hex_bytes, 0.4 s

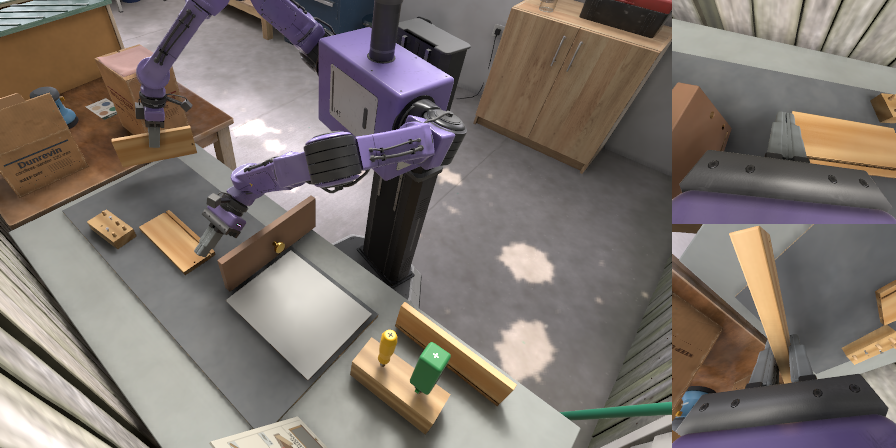R -518 731 987, -24 97 -10, 37 0 -93, 19. L -302 785 617, -55 59 -59, -73 -1 68, 0. Base. Camera 1624, 3 74 67, 100 -4 0

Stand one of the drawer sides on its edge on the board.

7DD7C280483B7FC889FFF800800800800800800F3F800800800
